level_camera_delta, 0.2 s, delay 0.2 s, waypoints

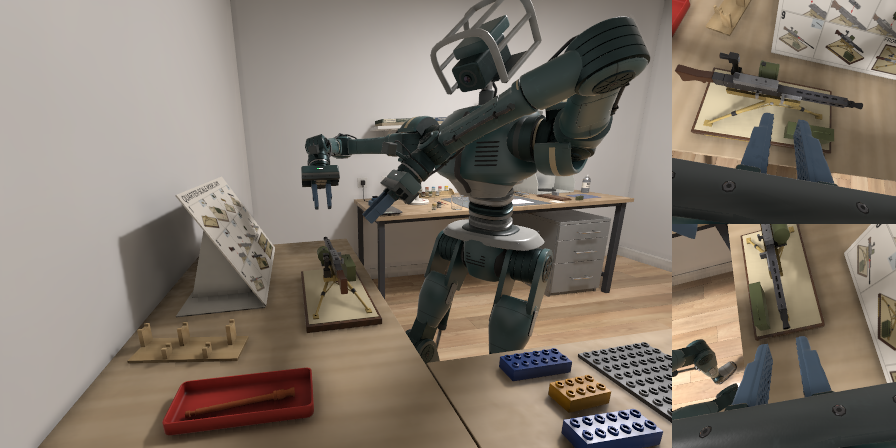R -44 160 876, 7 79 -61, -99 -2 -14, 26. L 73 158 697, -72 69 -8, -11 0 99, 22. Base. Camera 345, -1 24 97, 100 4 0

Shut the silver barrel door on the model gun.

R498494505500500499500 L505494499501500499501 B500500500
